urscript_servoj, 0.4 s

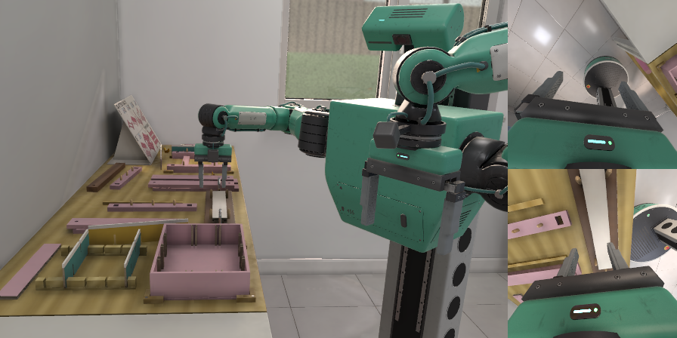R joints 96 127 -90 135 -89 95 -47, 218 -544 105, 1 1 -100, -83 56 0, 57. L joints -22 135 39 122 130 -75 51, 433 252 275, 0 0 -100, 0 -100 0, 110. Torso joints 518. Base. Camera 964 573 506, -61 -75 -25, -78 62 4
servoj([1.6778, 2.2097, -1.5721, 2.3643, -1.5479, 1.6625, -0.8219]) # right
rq_move(123) # right
servoj([-0.3781, 2.3601, 0.6729, 2.1366, 2.2678, -1.3147, 0.8902]) # left
rq_move(0) # left
set_torso([0.518])
set_base([0.000, 0.000, 0.0000])

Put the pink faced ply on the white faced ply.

servoj([1.6613, 1.8845, -1.5607, 2.2235, -1.5293, 1.6517, -0.6379]) # right
servoj([-0.3734, 2.3590, 0.6746, 2.1355, 2.2715, -1.3196, 0.8893]) # left
set_torso([0.516])
